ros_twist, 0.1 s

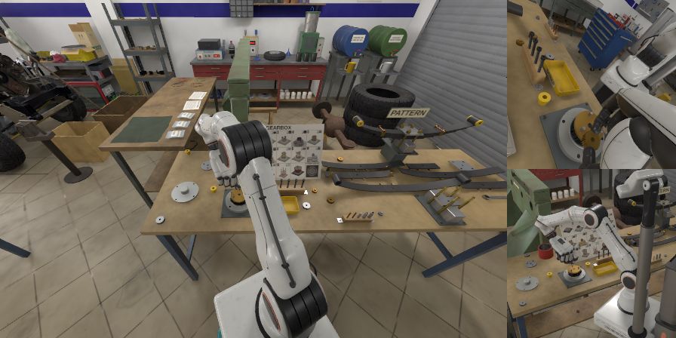R 566 -26 92, 2 0 -100, -98 -17 -2, 13, tips 24 42 154, 25 89 156, 9 64 89, -14 60 80, -31 60 72. Base. Camera 17 121 720, 66 -31 -69, -42 -91 0

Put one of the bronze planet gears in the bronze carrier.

twist: {linear: {x: -0.146, y: 0.050, z: -0.024}, angular: {x: -0.02, y: 0.01, z: -0.19}}
gripper: {position: 0.000}
thumb: {thumb_x: 0.000, thumb_y: 0.000, thumb_z: 0.000}
index: {index_x: 0.000, index_y: 0.000, index_z: 0.000}
middle: {middle_x: 0.000, middle_y: 0.000, middle_z: 0.000}
ring: {ring_x: 0.000, ring_y: 0.000, ring_z: 0.000}
little: {little_x: 0.000, little_y: 0.000, little_z: 0.000}
cmd_vel: {linear: {x: 0.000, y: 0.000}, angular: {z: 0.00}}
